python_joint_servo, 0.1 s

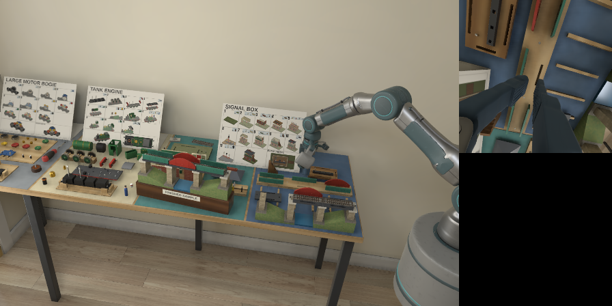R joints -26 58 72 0 50 -42, 640 299 91, -1 0 -100, -93 37 1, 15. Torso joints 248. Base. Camera -775 1023 1102, 83 -21 -52, -22 -98 5
arm.servo_j([-0.455, 1.012, 1.259, 0.002, 0.876, -0.734])
arm.gripper.move(0.015)
torso.move(0.248)
base.move(0.000, 0.000, 0.000)

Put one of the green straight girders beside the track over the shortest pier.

arm.servo_j([-0.431, 1.078, 1.177, -0.003, 0.883, -0.754])
